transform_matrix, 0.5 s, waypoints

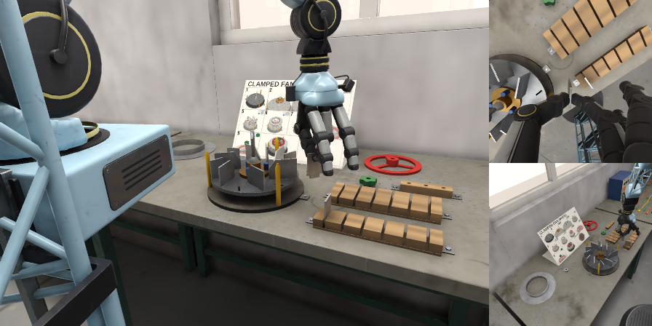R 460 -302 163, -1 -1 -100, -78 -63 1, 0, tips 0 -12 175, 30 96 176, 0 8 177, -30 97 176. Base. Camera -235 -378 400, 88 31 -35, 31 -95 -6
matrix: 0.629 -0.778 -0.009 0.460 -0.778 -0.628 -0.013 -0.302 0.004 0.015 -1.000 0.163; gripper: 0.000; thumb: 0.000 -0.012 0.175; index: 0.030 0.096 0.176; middle: 0.000 0.008 0.177; ring: -0.030 0.097 0.176
base: 0.000 0.000 0.000

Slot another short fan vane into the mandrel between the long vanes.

matrix: -0.028 -0.999 -0.027 0.505 -1.000 0.028 0.003 -0.223 -0.003 0.027 -1.000 0.148; thumb: 0.000 0.005 0.166; index: 0.030 0.094 0.176; middle: 0.000 -0.021 0.160; ring: -0.030 0.095 0.176
